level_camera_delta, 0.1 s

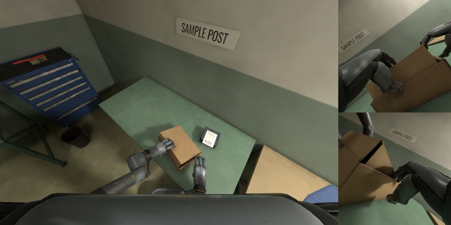R 172 764 188, 13 69 72, 16 -73 67, 50, tips 17 14 124, 27 80 125, 6 80 125, -16 80 121. L 0 713 259, 55 76 35, -64 65 -41, 58, tips 16 -10 124, 27 -85 125, 6 -86 124, -16 -84 121. Base. Head 0 52. Camera 837, 0 79 62, 100 0 0

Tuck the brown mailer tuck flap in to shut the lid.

R503500498498500500495t500503500i500495500m500497500r500498500 L501501501499501501501t500500500i500501500m500500500r500500500
